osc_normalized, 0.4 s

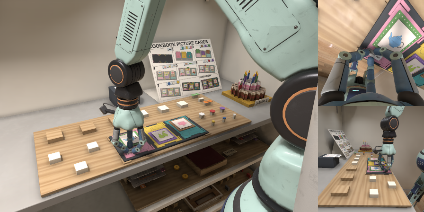R 394 47 37, 0 0 -100, -17 -98 0, 14, tips 0 -13 145, 14 8 146, -14 7 146. Base. Camera -57 387 460, 62 -65 -44, -71 -70 2

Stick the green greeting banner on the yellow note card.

[-0.001, -0.002, 0.022, 0.000, 0.000, 0.000, 0.69, 0.000, -0.008, 0.002, 0.000, 0.000, 0.000, 0.000, 0.000, 0.000, 0.000, 0.000, 0.000]
